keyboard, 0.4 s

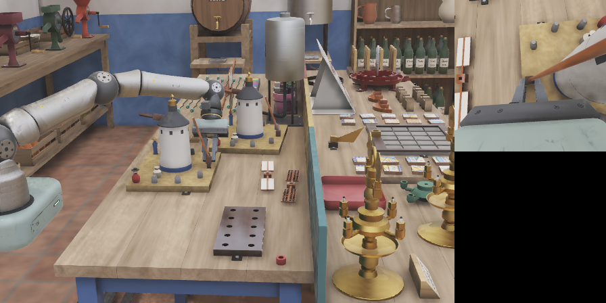R -73 597 1799, -7 83 -56, -99 -1 10, 17. Base. Camera 647, -1 31 95, 100 3 0

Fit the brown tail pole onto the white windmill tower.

> a1 f9 s1 x17
